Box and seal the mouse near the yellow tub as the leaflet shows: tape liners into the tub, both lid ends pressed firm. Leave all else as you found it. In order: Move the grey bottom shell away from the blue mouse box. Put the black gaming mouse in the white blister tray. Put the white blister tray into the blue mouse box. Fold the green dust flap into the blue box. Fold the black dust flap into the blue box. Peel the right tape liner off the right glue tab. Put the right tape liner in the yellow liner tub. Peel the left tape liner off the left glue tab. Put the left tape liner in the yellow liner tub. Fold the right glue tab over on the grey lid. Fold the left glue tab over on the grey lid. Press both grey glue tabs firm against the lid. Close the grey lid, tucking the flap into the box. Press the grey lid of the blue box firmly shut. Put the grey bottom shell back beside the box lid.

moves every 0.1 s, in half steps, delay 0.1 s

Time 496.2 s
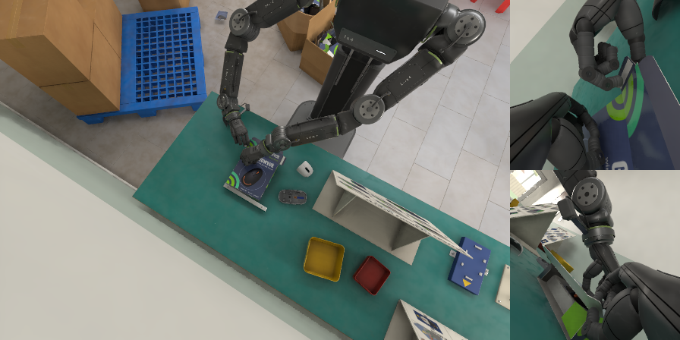C572 R492735357524571433524429433002t514528590i515550592m505536561r492534554l482533549e494678457 L492737339481593467598517492000t512467588i517459589m506462553r492464547l481465543e591674360

Rt502517490i503484490m500500497r500500498l500500498
Rt502513492i502489493m500500497r500500498l501500498
Rt502513492i502488493m500500497r500500498l501501498
Rr500500498l501501498
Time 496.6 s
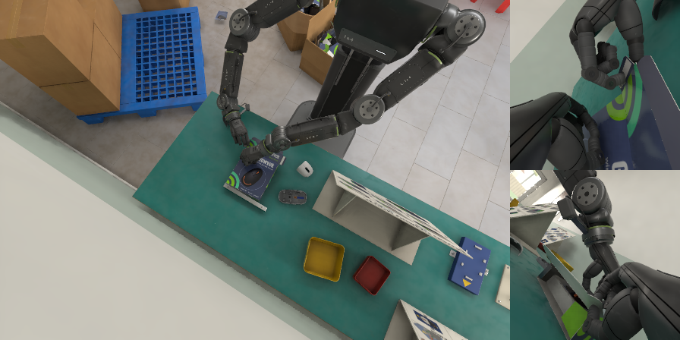C572 R492735357524571433524429433000t515533589i517544589m505536558r492534552l482533547e494678457 L492737339481593467598517492000t512467588i517459589m506462553r492464547l481465543e591674360

Rt502514492m500500497r500500498
Rr500500498l500500498
hold
R500502500m500501498r500501498l500500498
hold
